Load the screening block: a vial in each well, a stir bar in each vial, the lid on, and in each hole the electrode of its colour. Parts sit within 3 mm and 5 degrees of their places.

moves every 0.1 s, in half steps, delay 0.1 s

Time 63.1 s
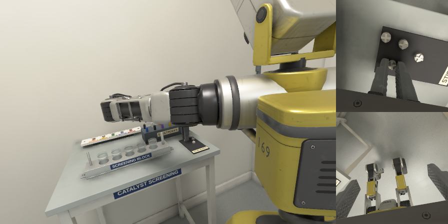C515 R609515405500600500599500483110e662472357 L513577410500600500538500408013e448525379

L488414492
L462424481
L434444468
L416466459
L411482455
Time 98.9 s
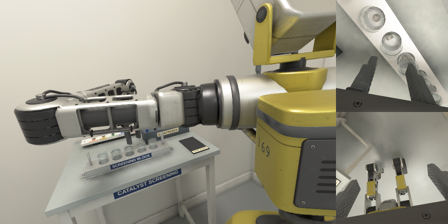C515 R609515405500600500599500483110e662472358 L458562387499600501457500410047e438513317

L502498501500464506500
L502500501501462504500
L502500499503462505500
L502500499500462506500
L502500499500464506500
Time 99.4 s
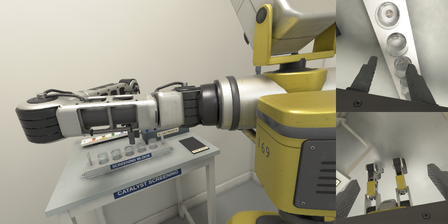C515 R609515405500600500599500483110e662472358 L459562387493600501490500400047e437512318

L502500501500464506500
L501498498498462506500e496504515
L502498499498462506500
L502500501498464506500
L502500499497464505500
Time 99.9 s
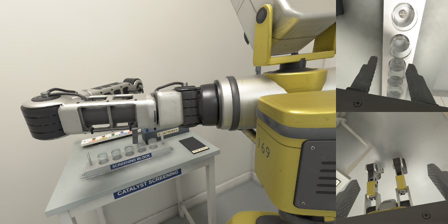C515 R609515405500600500599500483110e662472357 L459562386487599497526500404047e437512322

L501500498497462505500
L502500499498464506500
L502500499497464505500
L502498499497464505500
L502498499497462505500
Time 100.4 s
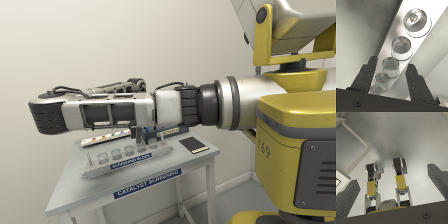C515 R609515405500600500599500483110e662472357 L460562386485598489558500419047e436512328

L502500499495462505500
L502500499495464505500
L502500499495464503500e498508516
L502500499495464503500
L502500501495464503500
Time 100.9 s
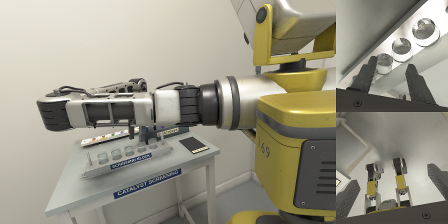C515 R609515405500600500599500483110e662472358 L460561386486597479583500444047e435512333

L502500499493462502500
L502498499493462502500
L502498499493464502500
L502500499495464503500
L504500499496464501500
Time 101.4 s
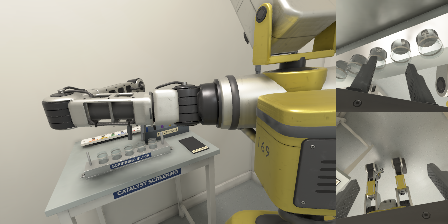C515 R609515405500600500599500483110e662472358 L461561385493595469597500477047e435513336

L504500499494464500500
L502500499494464500500
L502498499494462498500
L502498499494462498500
L504500499494464498500
